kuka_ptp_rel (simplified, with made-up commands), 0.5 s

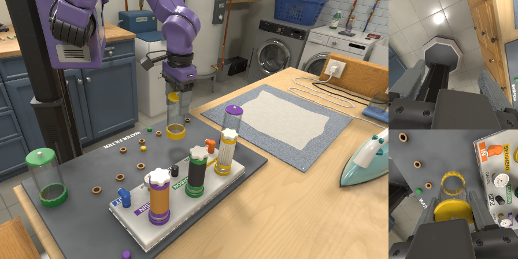R joints 159 4 -44 113 31 -58 -62, 362 -503 164, 0 0 -100, 41 -91 0, 54. L joints 126 5 77 87 95 101 -136, 417 -75 247, 0 0 -100, 0 -100 0, 94. Torso joints 750. Base. Camera 244 -1114 509, 23 79 -56, 97 -22 8

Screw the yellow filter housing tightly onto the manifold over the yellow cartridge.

R: PTP_REL {A1 -4.38, A2 8.31, A3 -1.91, A4 -28.28, A5 4.60, A6 -23.93, A7 -23.82}
R: GRIP(48.4)
L: PTP_REL {A1 0.00, A2 -0.25, A3 0.00, A4 -0.24, A5 0.01, A6 0.08, A7 -0.03}
